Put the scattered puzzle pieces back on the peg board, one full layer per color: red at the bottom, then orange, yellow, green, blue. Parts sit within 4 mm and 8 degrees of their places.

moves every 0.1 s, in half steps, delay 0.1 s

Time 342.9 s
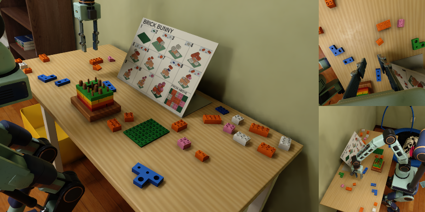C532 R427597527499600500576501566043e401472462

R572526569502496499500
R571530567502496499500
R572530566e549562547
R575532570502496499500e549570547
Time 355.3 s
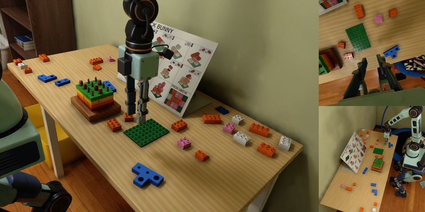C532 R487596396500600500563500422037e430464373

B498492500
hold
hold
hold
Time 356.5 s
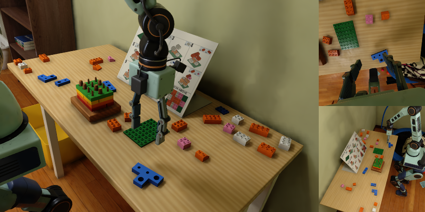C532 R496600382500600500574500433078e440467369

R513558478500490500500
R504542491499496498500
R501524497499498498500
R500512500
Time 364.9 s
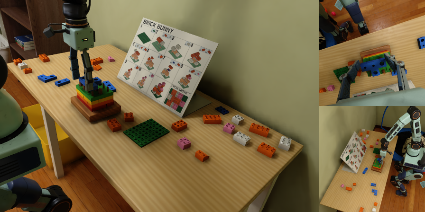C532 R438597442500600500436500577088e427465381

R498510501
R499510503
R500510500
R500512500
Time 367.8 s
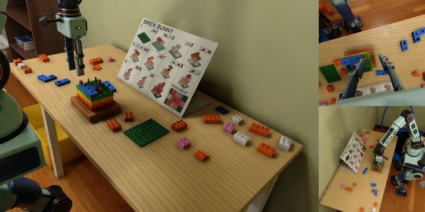C532 R427595462501600500432501573052e431471394

R450520595503492501500
R451536590503494501500e502554581
R452550587503494501500e498562583
R456558585503494501500e490568581
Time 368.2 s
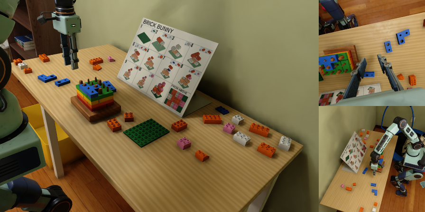C532 R415600485500600500428500569043e431481412

R458562581502494499500e483572576
R464552568502494499500
R477536547503496501500
R489518525
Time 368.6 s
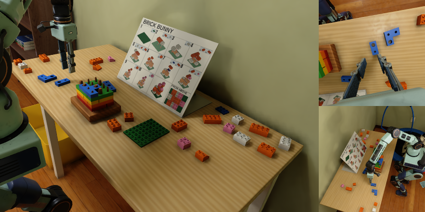C532 R406612501500600499425501566043e428497428

R496508512
R496504505
hold
hold
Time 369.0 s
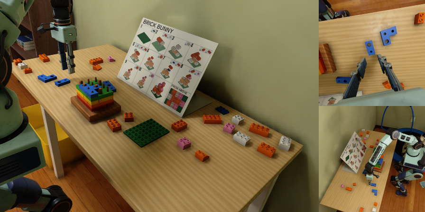C532 R405614503500600500425500566043e427500431

hold
R498504501
R498510504
R498524504
R500536500
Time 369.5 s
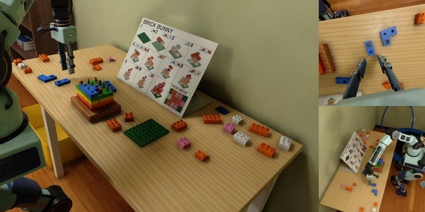C532 R405615504500600501425500566043e427500431

R500544500
R500540500500500500494
R500526500
R500512500
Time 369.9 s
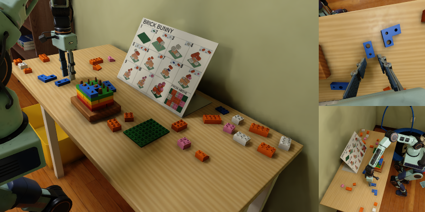C532 R405622504500600500425500566042e426505435

R500504500
hold
R500500500500500500483
hold
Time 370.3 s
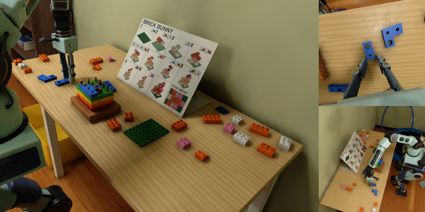C532 R405625504500600500425500566037e426506435

R500502500
hold
hold
hold
R500490500
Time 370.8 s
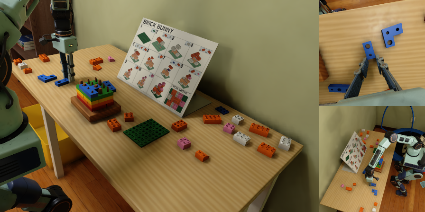C532 R405625504500600500425500566028e426506435

R502476499
R506452494
R513432487
R529422475499502498500
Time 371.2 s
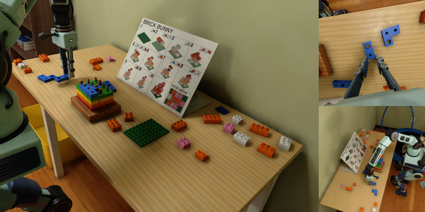C532 R405618503500600501425499566028e427502433

R545422462497504499500
R554426451498506501500
R560432445498506501500e531444435
R565444442498506501500e528450434
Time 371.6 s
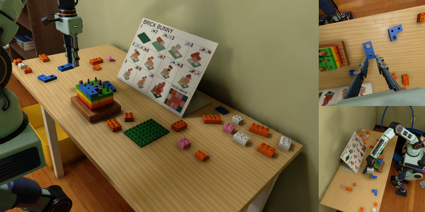C532 R415601494500600501427499568028e430489421

R571456436497506499500e525454433
R575472431497506499500
R575488431497506499500
R579496429498506501500
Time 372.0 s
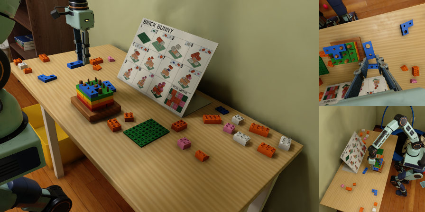C532 R431593480500600500430500571028e436479407

R579498429500508500500
R579500429499508498500
R577500430499506498500
R574502432498506501500
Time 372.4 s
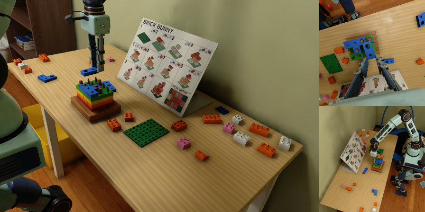C532 R448593465500600500434500575028e439473395

R565506442498506501500
R545512459
R527516475499502498500
R512512488
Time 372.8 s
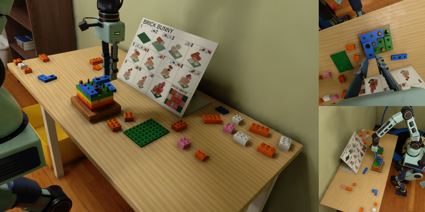C532 R460595453499600500436500577028e441471387

R507508496
hold
R500502500
hold
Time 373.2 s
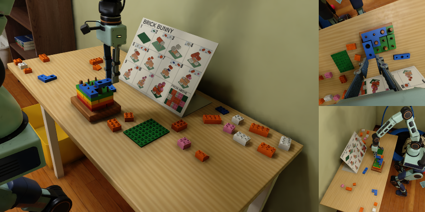C532 R461596452500600500437500577028e441471388

hold
hold
R500504500500502500500
R500508500
R499512498
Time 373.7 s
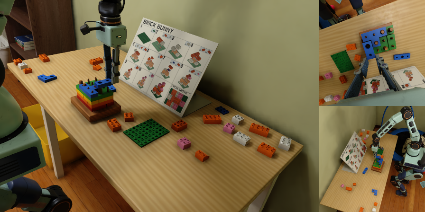C532 R461597452500600500437500578028e441472388

R499512498
R500512500
R500514500
R500516500
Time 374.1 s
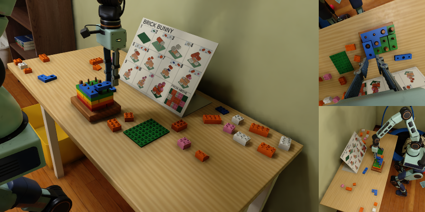C532 R461599452500600500437500578028e442472389

R500518500
R500514500
R500510500
hold
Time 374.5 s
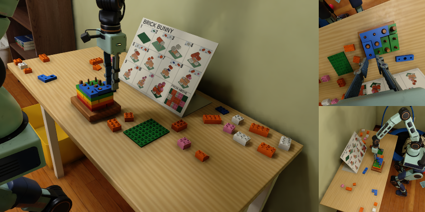C532 R461603452500600500437500578028e444474390

hold
hold
R500500500500500500510
R500500500500500500509
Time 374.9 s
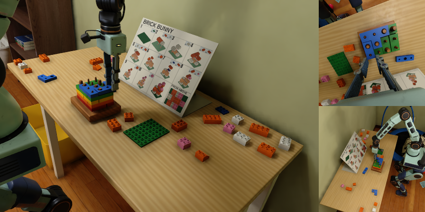C532 R461603452500600500437500578028e444474391

hold
hold
R500492500
R500478500
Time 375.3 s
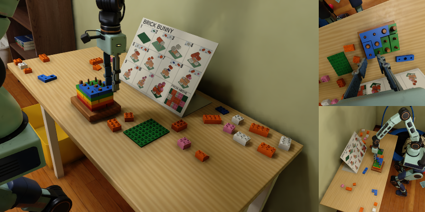C532 R461603452500600500437500578037e444474391

R499468505
R498466513500502500500
R496474533
R492488561500504500500e515520528
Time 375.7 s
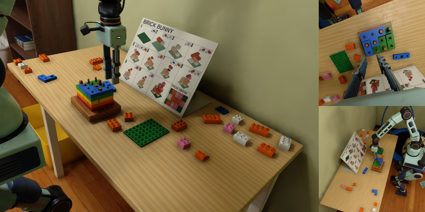C532 R461596454500600500438500578037e442472389

R489502586500508500540
R485508600500510500540
R486520604500508500540
R485540600502508499540
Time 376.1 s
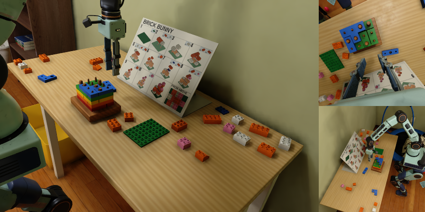C532 R458597473500600499442500582052e445478399

R489558591503508501540
R488570584503506501530
R493566565502506499500
R493548542
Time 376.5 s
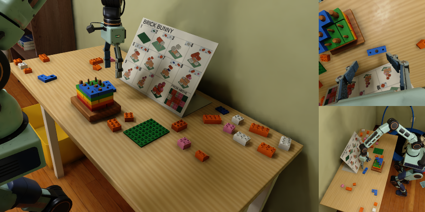C532 R456609492499600499447500585102e447493416

R496528521
R499512510
R500506504
hold
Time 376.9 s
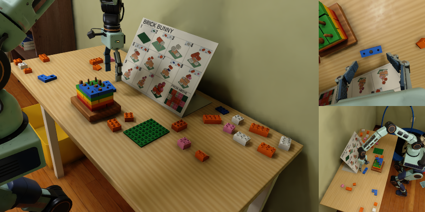C532 R455615497500600500448500585102e447499423

hold
hold
R500504500
R500510500
R498524501
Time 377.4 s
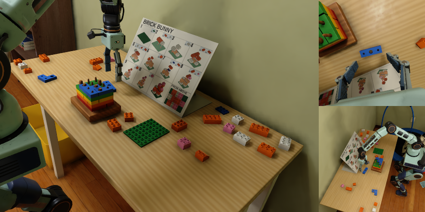C532 R455615497500600500448500585102e447499423

R500536500
R500542500
R500540500500502500494
R500528500
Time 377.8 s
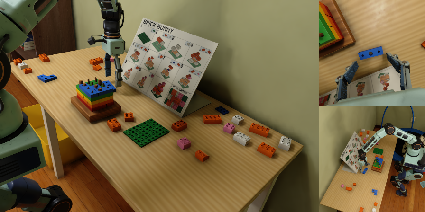C532 R455622497500600500448500585102e448503425

R500514500
R500504500
hold
R500500500500498500483
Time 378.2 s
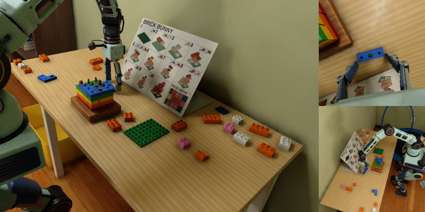C532 R455626497500600500448500586096e448505426

R500500500
hold
hold
hold
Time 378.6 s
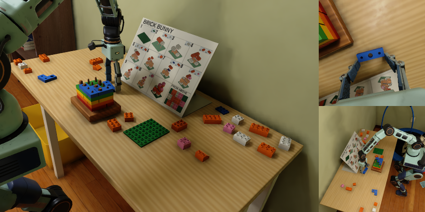C532 R455626497500600500447500585088e448505426

hold
R500488500
R501468497
R500438488e500460469
R501418474500498500500e501446455
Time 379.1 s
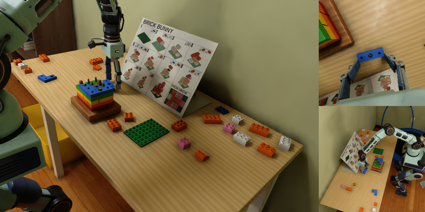C532 R455623497500600500448500585088e448503425

R504408453500494500500
R507414435498492501500
R510428419498490501500
R509440410498490501500
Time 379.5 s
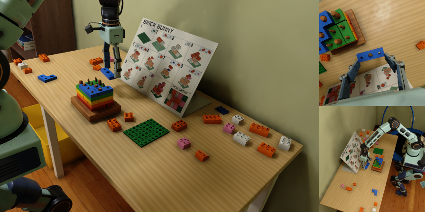C532 R456605487500600501445499583088e447489413

R494462408498490501500
R477482416497490502500
R476498440496492500500
R480506467498494501500
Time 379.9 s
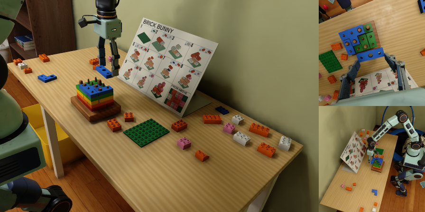C532 R455596468500600501438499579088e443476397

R488512488
R494510494
R497506499
hold
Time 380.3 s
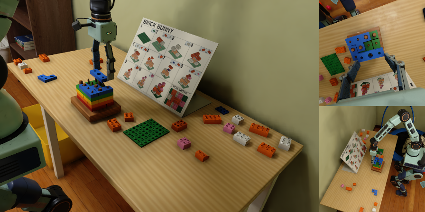C532 R452597464500600500436500577088e441475395

hold
hold
R503502501
hold
R501504502
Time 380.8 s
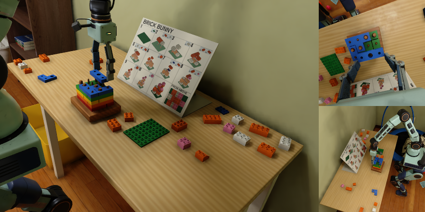C532 R451598464500600500436500577088e441475395

R501504502
R501508502
R500510500
R499514498
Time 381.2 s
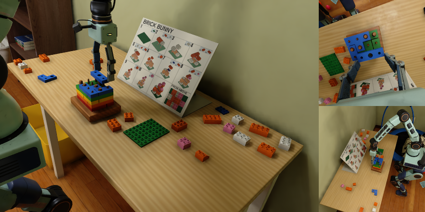C532 R452599464500600500436500577088e442475396

R499514498
R500514500
R501510502
hold
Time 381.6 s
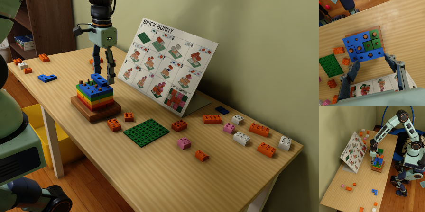C532 R452602464500600500436500577088e443476397

hold
R500500500
hold
R500500500500500500510
R500500500500500500509
hold
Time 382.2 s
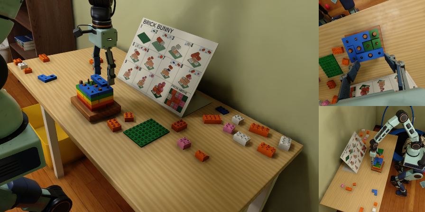C532 R452603464500600500436500577088e443477397

hold
R500498500
R500486500
R498474501
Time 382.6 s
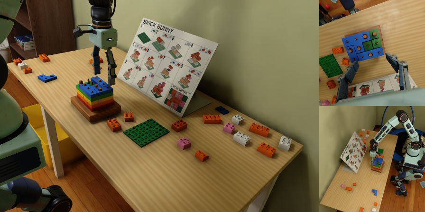C532 R452603464500600500436500577097e443477397

R491466505500498500500
R480464514500498500460
R459476529499496498460
R441492545499494498460
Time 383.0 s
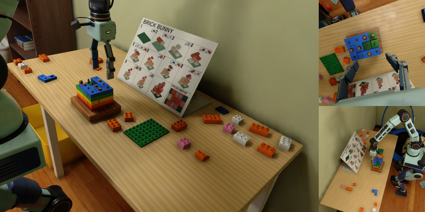C532 R450596465500600500436499577096e440474395

R426500556500492500460
R419500560500492500467e490520546
R416500562500492500500
R413504564500492500500
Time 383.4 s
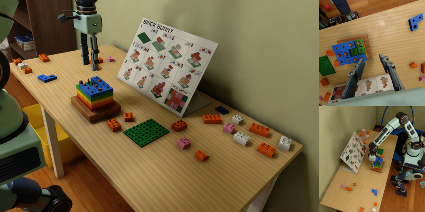C532 R435594476501600500432500573048e437477403

R413510564500492500500
R416516562501492502500
R421528559501492502500
R422540556503492501500
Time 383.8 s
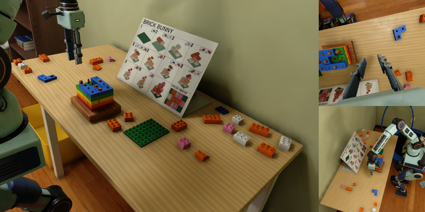C532 R416596490500600499427501569043e431485416

R424548555502492499500
R427552553502492499500
R429554552501494502500
R434548549503494501500
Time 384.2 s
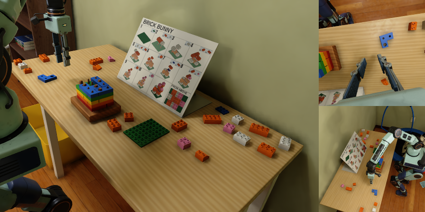C532 R402604501501600499424501565043e423496429

R453534538503494501500e476548533
R471520522e488530519
R488510512e496514509
R493504504
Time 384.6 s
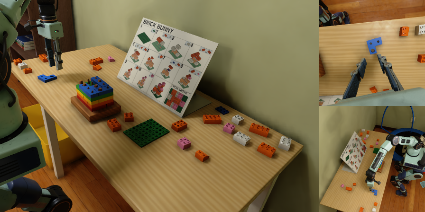C532 R389614511501600499421501562043e417507437

hold
R500500500
hold
hold
R499504503
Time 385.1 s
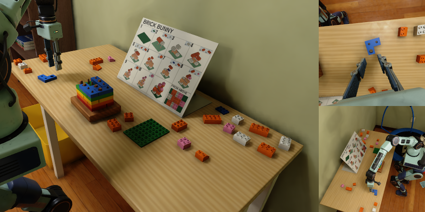C532 R388615511500600500421500562043e417507438

R498510504
R497522502
R498532501
R500538500
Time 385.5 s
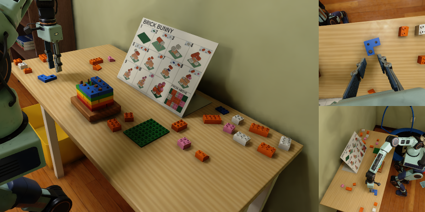C532 R388618512500600500421500562043e417509439

R500536500500500500494
R500526500
R500512500
hold
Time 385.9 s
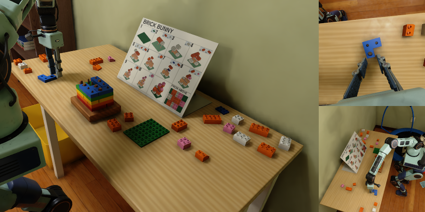C532 R388624512500600500421500562037e416513440

R500502500
hold
R500500500500500500483
R500500500
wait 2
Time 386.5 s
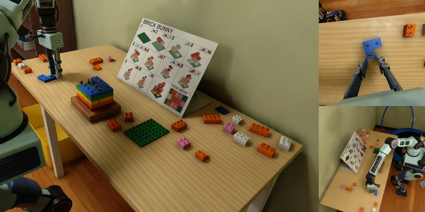C532 R388625512500600500421500562029e416513441

hold
hold
hold
R500500500500500500490
hold
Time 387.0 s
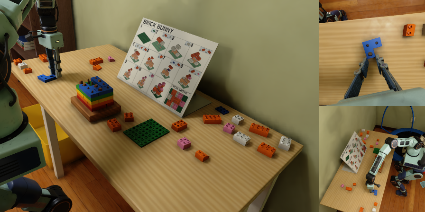C532 R388625512500600500421500562028e416513441

hold
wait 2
R500488500
R502472499500498500500
R504444495500492500500
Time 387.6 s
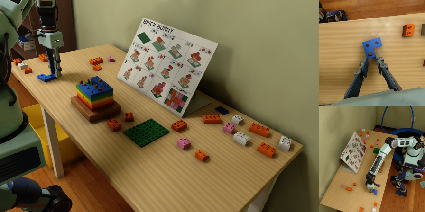C532 R388623512500600500421500561028e416513440

R508422490500484500500
R513406483500474500500
R516408476498468501500
R518414475498462501500
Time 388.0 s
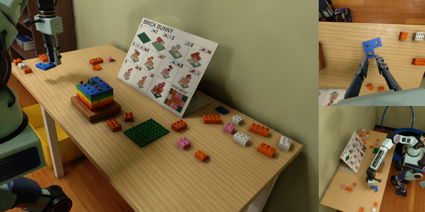C532 R390606509500600501413500549028e418503435

R520426474498460501500e530460465
R518454473498460501500e530472473
R518478473500462500500e526480477
R518492473500460500500
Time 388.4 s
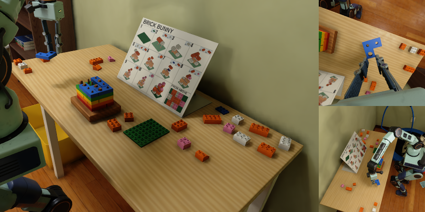C532 R394593503500600500402500522028e424494427

R520498471500460500500
R520500474500462500500
R518500473498460501500
R518498473498460501500
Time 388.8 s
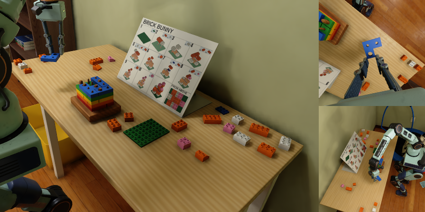C532 R398592497500600501400500492028e430490422

R521500473500460500500
R520500471500460500500
R518500473498462501500
R518500473499462498500
